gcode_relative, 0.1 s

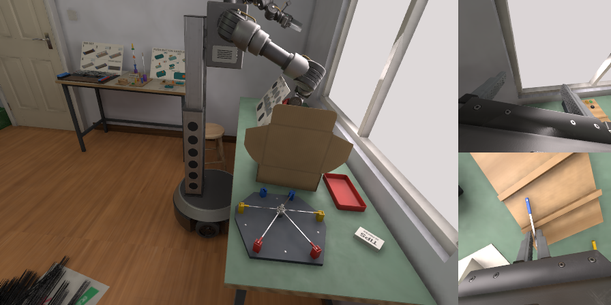R 448 -135 801, 3 2 -100, -33 -94 -3, 10. L 507 349 1338, 93 -17 -34, -25 -95 -21, 110. Base. Camera 67 -1347 1395, 3 85 -52, 100 1 7

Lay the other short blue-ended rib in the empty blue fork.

T1 G91 G1 X0.0 Y0.0 Z0.0 A0.0 B0.0 C-0.2 S0.0
